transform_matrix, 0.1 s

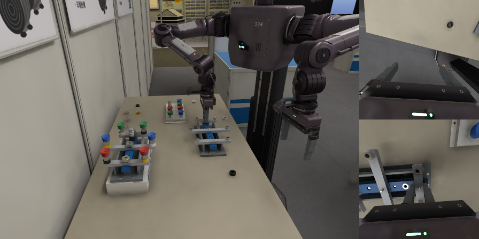R 294 -114 69, 0 0 -100, -64 -77 0, 21. L 436 383 190, 0 0 -100, -52 -86 0, 110. Base. Camera 1149 624 609, -61 -66 -44, -73 68 -2
right matrix: 0.772 -0.636 0.001 0.294 -0.636 -0.772 -0.003 -0.114 0.003 0.002 -1.000 0.069; gripper: 0.021
left matrix: 0.855 -0.518 0.000 0.436 -0.518 -0.855 -0.001 0.383 0.001 0.001 -1.000 0.190; gripper: 0.110
base: 0.000 0.000 0.000

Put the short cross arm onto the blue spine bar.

right matrix: 0.772 -0.636 0.002 0.294 -0.636 -0.772 -0.003 -0.115 0.003 0.001 -1.000 0.063; gripper: 0.000
left matrix: 0.855 -0.518 0.001 0.436 -0.518 -0.855 0.000 0.383 0.000 -0.001 -1.000 0.190
